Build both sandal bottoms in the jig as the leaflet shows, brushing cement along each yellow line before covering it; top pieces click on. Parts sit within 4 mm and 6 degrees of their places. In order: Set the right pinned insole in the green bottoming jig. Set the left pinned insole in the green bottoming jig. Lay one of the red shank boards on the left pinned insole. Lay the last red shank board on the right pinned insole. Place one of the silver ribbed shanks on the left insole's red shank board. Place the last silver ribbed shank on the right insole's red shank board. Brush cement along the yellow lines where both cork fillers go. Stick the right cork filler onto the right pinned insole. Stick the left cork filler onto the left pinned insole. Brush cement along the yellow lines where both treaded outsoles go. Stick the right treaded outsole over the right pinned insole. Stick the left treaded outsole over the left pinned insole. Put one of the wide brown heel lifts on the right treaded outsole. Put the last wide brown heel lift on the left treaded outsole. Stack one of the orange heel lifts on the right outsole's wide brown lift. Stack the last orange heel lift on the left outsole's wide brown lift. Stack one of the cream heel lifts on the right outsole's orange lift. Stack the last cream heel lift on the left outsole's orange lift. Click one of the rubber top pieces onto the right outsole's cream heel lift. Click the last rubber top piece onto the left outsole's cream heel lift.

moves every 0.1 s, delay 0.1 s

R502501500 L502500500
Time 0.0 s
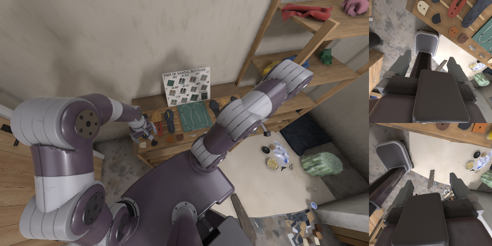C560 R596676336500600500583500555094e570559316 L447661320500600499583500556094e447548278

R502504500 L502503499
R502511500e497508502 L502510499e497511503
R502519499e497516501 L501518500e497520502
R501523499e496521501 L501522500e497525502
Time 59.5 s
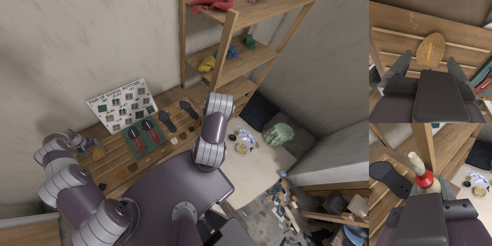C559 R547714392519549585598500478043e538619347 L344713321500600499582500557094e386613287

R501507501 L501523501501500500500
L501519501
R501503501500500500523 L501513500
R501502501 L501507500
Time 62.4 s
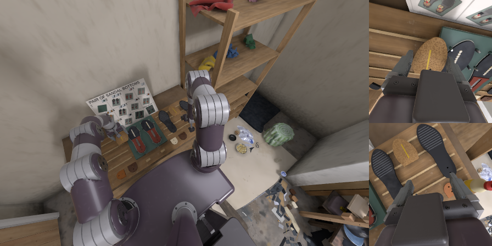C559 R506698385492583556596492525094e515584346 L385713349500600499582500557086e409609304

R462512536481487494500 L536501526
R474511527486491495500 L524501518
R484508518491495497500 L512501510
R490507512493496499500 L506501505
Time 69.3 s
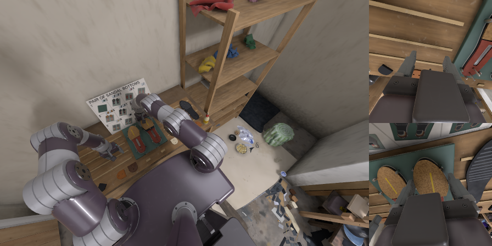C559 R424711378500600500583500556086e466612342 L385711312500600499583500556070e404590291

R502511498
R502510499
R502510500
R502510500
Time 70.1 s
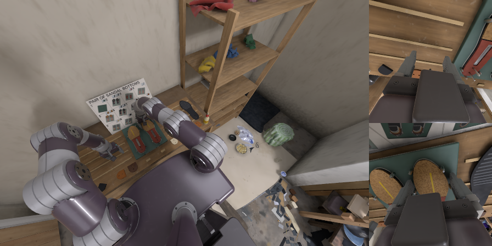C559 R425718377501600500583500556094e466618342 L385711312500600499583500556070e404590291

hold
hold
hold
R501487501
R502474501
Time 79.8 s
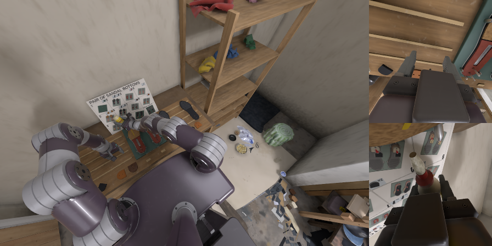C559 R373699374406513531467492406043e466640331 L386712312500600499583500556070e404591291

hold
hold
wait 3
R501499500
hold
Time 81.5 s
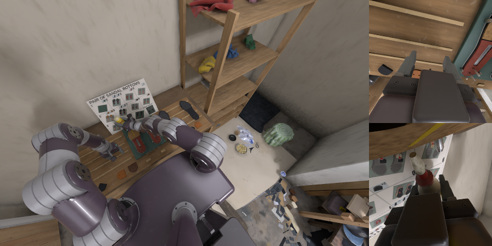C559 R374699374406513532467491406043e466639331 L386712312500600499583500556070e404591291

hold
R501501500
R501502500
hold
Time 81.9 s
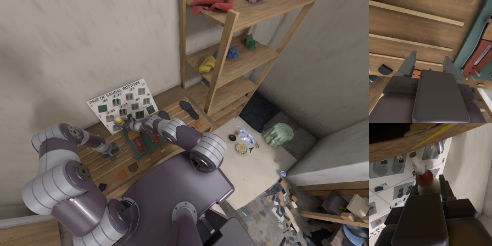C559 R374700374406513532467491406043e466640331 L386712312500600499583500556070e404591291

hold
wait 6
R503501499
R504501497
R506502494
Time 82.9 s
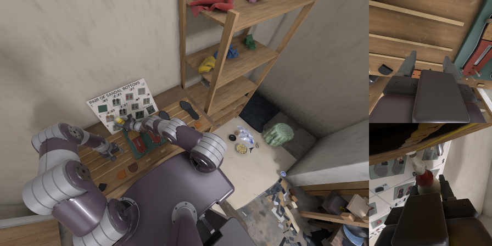C559 R375700373406513532467491406043e466640331 L386712312500600499583500556070e404591291

R507502491
R509502490
R509501489
R509501489
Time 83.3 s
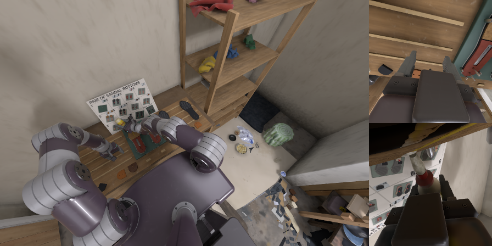C559 R377700370406513532467491406043e465637330 L385712312500600499583500556070e404591291

R509501490
R509501490
R508501490
R508501490
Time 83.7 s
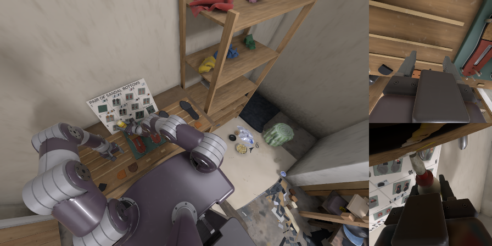C559 R380700365406513532467491406043e464633329 L385712312500600499583500556070e404591291

R508501490
R508501490
R508501490
R507501492
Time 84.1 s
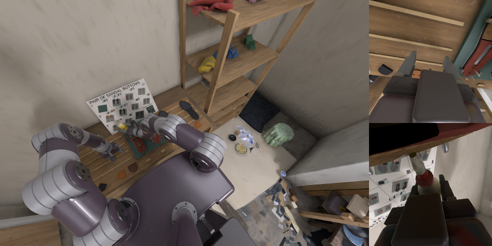C559 R383700360406513532467491406043e463631328 L385712312500600499583500556070e404591291

R504501495
R502497498
R501493500
R501486501
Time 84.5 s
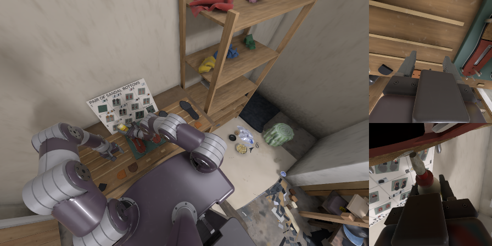C559 R384699359406513532467491406043e463629328 L386712312500600499583500556070e404591291

R502483502
R506487511
R511495523
R518500535
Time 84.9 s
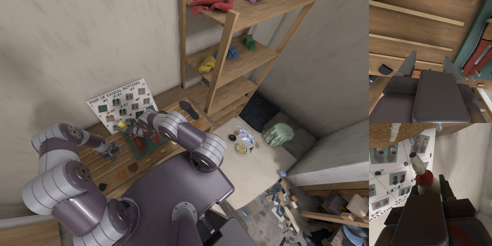C559 R386694362406513532467491406043e463624329 L386712312500600499583500556070e404591291

R523501544
R525501548
R525502547
R522503542
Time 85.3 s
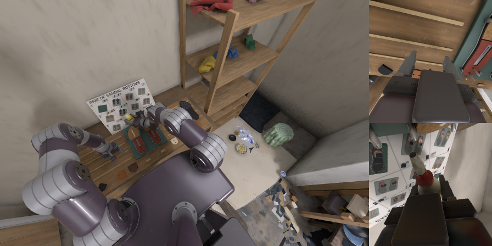C559 R396694382406513531467491406043e473627342 L385712312500600499583500556070e404591291

R519505535
R512510522
R506515510
R503514503
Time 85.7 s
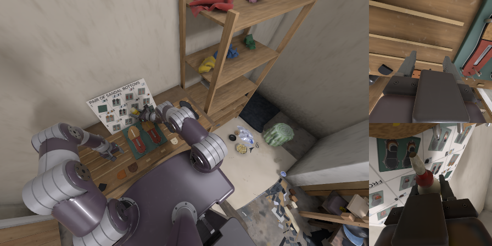C559 R401698391406513532467491406043e479633346 L385712311500600499583500556070e404591291

R501509500
R502505498
R503502496
R506501494
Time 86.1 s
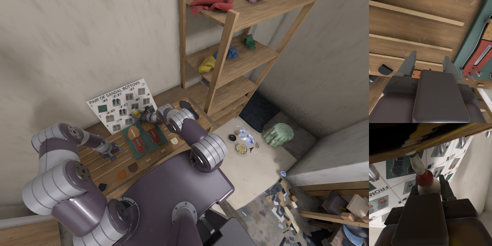C559 R402700391406513532467492406043e480635346 L385712311500600499583500556070e404591291

R507501491
R508501490
R508501490
R508501490
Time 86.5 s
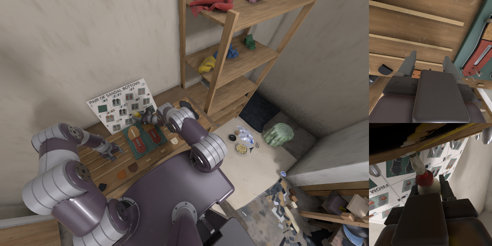C559 R404700387406513532467492406043e480632345 L385712312500600499583500556070e404591291

R508501490
R508501490
R508501491
R508501490
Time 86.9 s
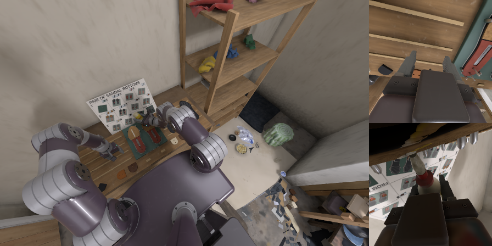C559 R407700382406513532467492406043e479630345 L385712312500600499583500556070e404591291

R508501490
R507501490
R507501491
R506501493
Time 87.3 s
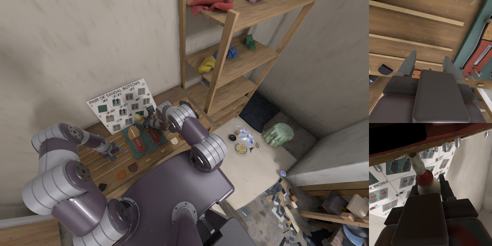C559 R410700378406513532467492406043e479629345 L385712312500600499583500556070e404591291

R504500496
R502497498
R502493500
R501487501
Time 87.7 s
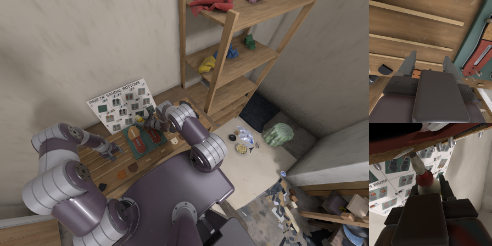C559 R411699376406513532467491406043e479627344 L385712312500600499583500556070e404591291

R501483501
R501488501
hold
hold
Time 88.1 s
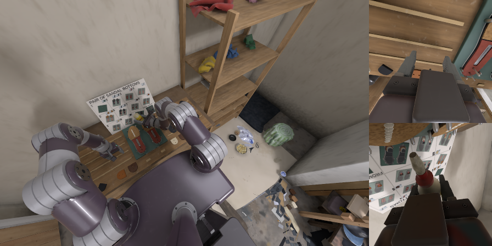C559 R411694377406513532467491406043e479622345 L385712312500600499583500556070e404591291

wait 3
R501501500
hold
hold
R500501501
hold
hold
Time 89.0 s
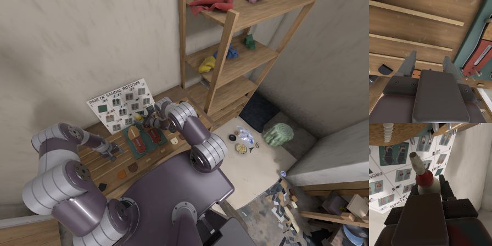C559 R411694377406513532467492406043e479622345 L385712312500600499583500556070e404591291

R504490501
R509480501498502501500
R523482504487509504500
R538493507475516508500
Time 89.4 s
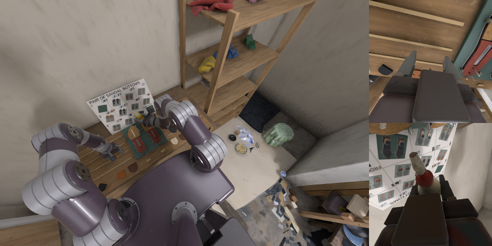C559 R415688377408513536462484409043e480615346 L385712312501600499583500556070e404591291

R549501509468521511500
R554506510466523512500
R556508510467524515500e506495504 Le494502495
R556508510469525517500
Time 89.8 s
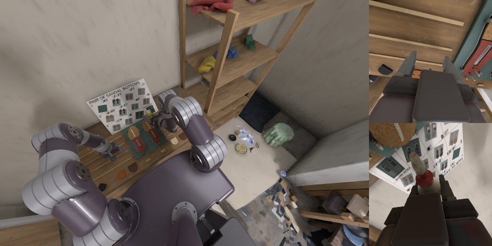C559 R436689380419519555446440441043e486611348 L385712312501600499583500556070e404591291

R557509510470525518500
R556508510470526519500
R556509509472526522500
R556508508474527524500
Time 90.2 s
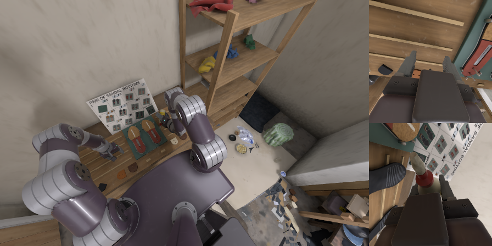C559 R456692383434525571452413486043e491611351 L385712312500600499583500556070e404591291

R557509508476527524500
R557508508476528524500
R556508508479528526500
R556508508481529528500
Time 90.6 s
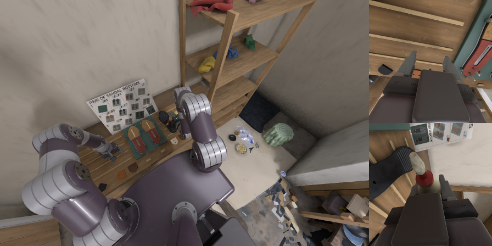C559 R478695385453531583488405529043e501612354 L385712311500600499583500556070e404591291

R556509507482529528500
R556509506483529528500
R556509506486530529500
R555508506489530530500
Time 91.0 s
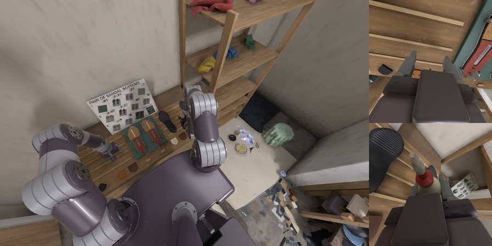C559 R503698388478538590547424544043e516612357 L385712311500600499583500556070e404591291

R555508506490531530500
R554509505491531530500
R554509505493531530500
R553508505496531530500
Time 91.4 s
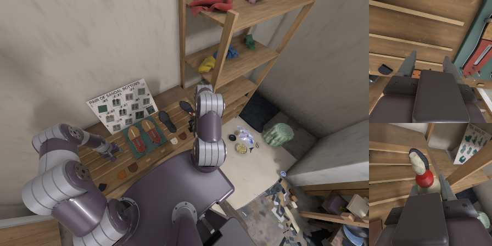C559 R525701390499543590588458521043e529611357 L385712311500600499583500556070e403591291

R551509505498531530500
R546512504499529528500
R535516503499522521500
R524520501499515513500
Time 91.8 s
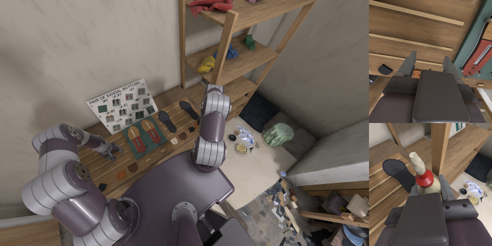C559 R542704391515547587599492487043e537611357 L385712311500600499583500556070e403591291

R514522501500508506500
R506521501
R502513501
R501506500
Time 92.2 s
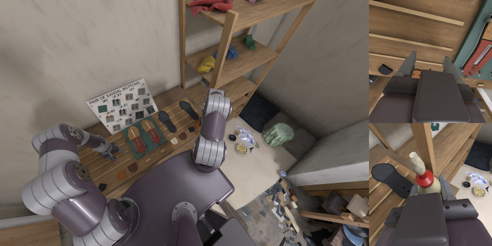C559 R547712391520548585597500477043e540618356 L385712311500600499583500556070e403591291

hold
hold
R500507503500499501500
R500511504
R500512503
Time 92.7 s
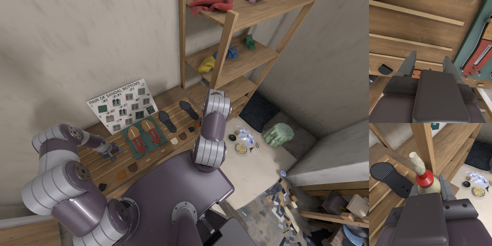C559 R547713391519548585598500478043e541620356 L385712311500600499583500556070e403591291

R501509502
hold
R501503501499500500523
hold
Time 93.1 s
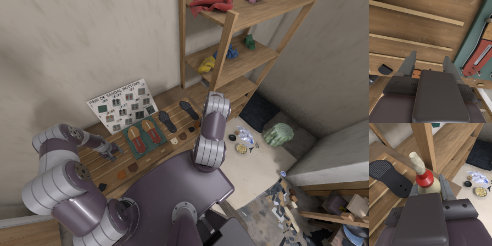C559 R547716392519549585598500478043e540622356 L385712311500600499583500556070e403591291

hold
hold
R501501501
hold
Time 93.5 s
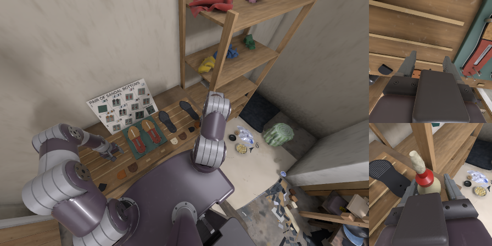C559 R547716392519549585598500478066e540622356 L385712311500600499583500556070e403591291

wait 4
R501503502
hold
R500503501
hold
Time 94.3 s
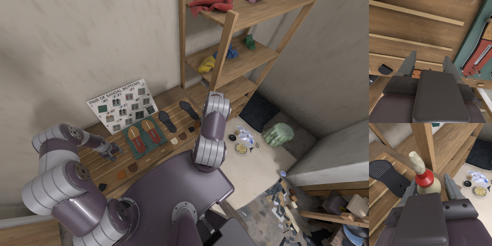C559 R547716392519549585598500478066e541622356 L385712311500600499583500556070e403591291

hold
R499496491
R496489479
R494484470
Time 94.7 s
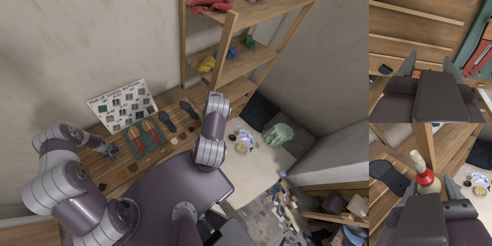C559 R546714389519549585598500478066e540620355 L385712311500600499583500556070e403591291

R492482465499499501500
R484485461491496501500
R475489459483493501503
R462494464476487501500
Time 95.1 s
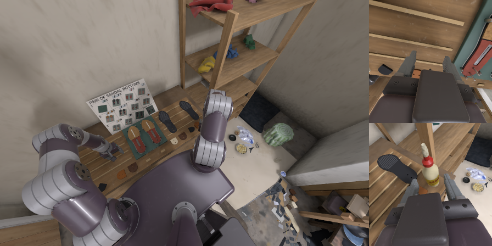C559 R540707374516556581598500481068e538611355 L385712311500600499583500556070e403591291

R452498472473482501500
R446500484473479500500
R443502493474477498500
R443504502476477497500
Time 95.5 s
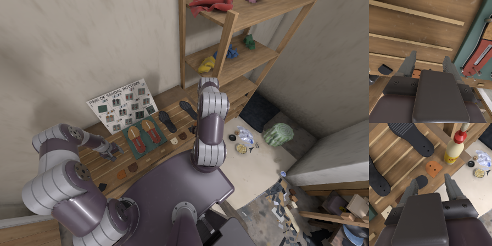C559 R520706364498582558600498507069e520593357 L385712311500600499583500556070e403591291

R444505508478479496500
R446506513480480495500
R447506516481482495500
R448506519483485495500
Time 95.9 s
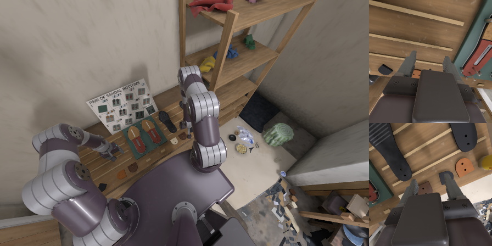C559 R497707368491595529593498536069e502584355 L385712312500600499583500556070e404591291

R451506521485487494500
R453506521487488494500
R456505520488489495500
R467504516490492497500
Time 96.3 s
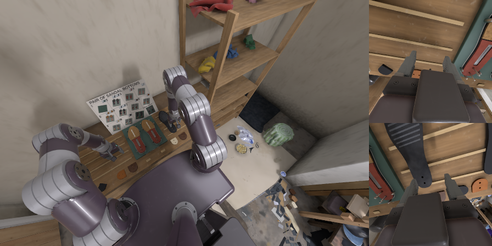C559 R477709376497600508585499553069e489588354 L385712311500600499583500556070e404591291

R479503511494495498500
R490502506497498499500
hold
hold
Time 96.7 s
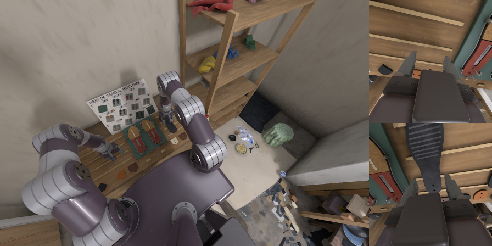C559 R469710379500600499582501558069e487592354 L385712311500600499583500556070e404591291

hold
hold
R501511500
R502520500500499500500
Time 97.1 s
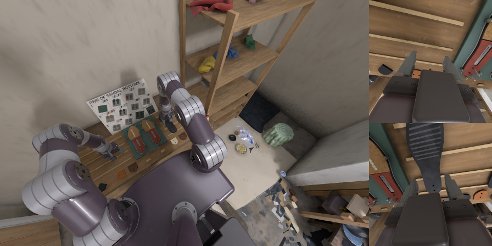C559 R469710380499600499582501558069e487592354 L385712311500600499583500556070e404591291

R502525500
R501524500501500500500
R501520500
R501515501
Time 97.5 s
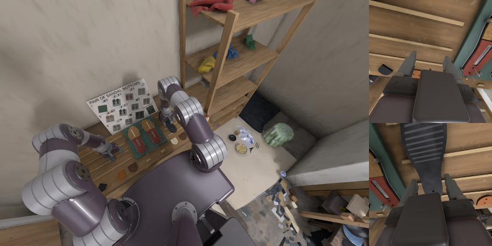C559 R469719379500600500581500558069e486601355 L385712311500600499583500556070e404591291

R501508501
hold
hold
R501502500500500500460
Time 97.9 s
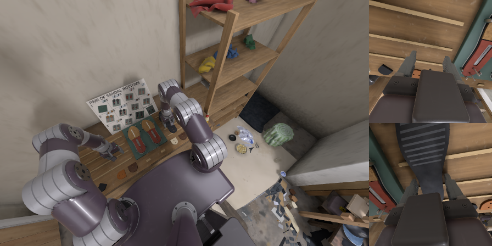C559 R469722379500600500581500558069e485603355 L385712311500600499583500556070e404591291

R501502500500500500460
R501502501500500500490
R501502501500500500490
R501502501500500500490
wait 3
